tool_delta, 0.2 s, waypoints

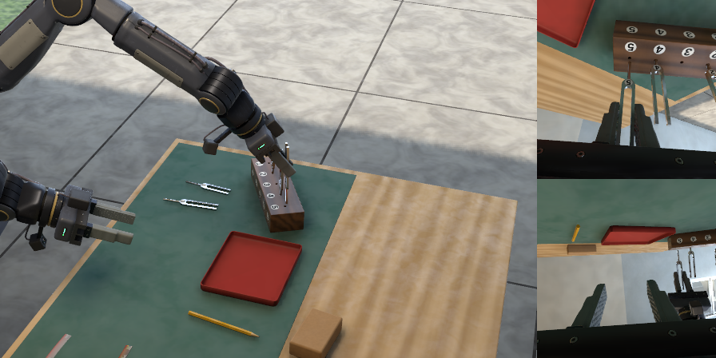R -233 957 1304, 94 33 6, -6 0 100, 50. L 59 945 1501, 59 80 11, -19 0 98, 18. Camera 1084, 1 54 84, 100 -2 0

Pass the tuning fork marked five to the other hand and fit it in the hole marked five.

R500500500 L501500501500500500482
